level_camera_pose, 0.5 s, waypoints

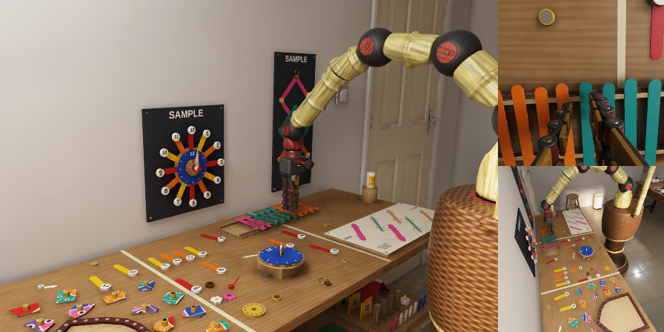R 162 469 1512, 1 100 0, -73 1 -68, 22. Base. Camera 527, 0 21 98, 100 -1 0
R540617628501600500427501432022 B500500500

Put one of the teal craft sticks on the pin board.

R535619631500600501428501431022
